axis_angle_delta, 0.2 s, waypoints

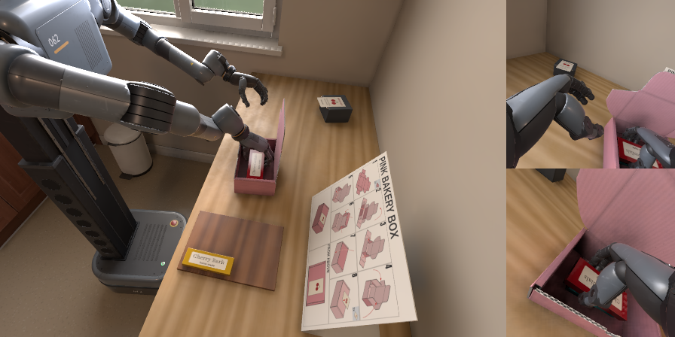R 595 54 887, -1 0 -100, 100 -2 -1, 53, tips 16 12 124, 27 82 125, 6 82 125, -16 82 121. L 579 231 1022, 36 -74 -57, -89 -45 0, 55, tips 16 -11 124, 27 -83 125, 6 -83 125, -16 -83 121. Base. Camera 587 -649 1605, 0 67 -74, 100 4 3

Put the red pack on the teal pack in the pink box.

right position: 0.0 0.0 -0.2; rotation: 0.14 -0.69 -0.71 0.1; gripper: 3.9; thumb: 0.2 1.4 -0.2; index: -0.1 -0.9 -0.1; middle: 0.0 -0.4 -0.1; ring: 0.0 -0.2 0.0
left position: 0.0 0.0 0.0; gripper: 5.5; thumb: 0.0 0.0 0.0; index: 0.0 0.0 0.0; middle: 0.0 0.0 0.0; ring: 0.0 0.0 0.0
base: 0.0 0.0 0.0
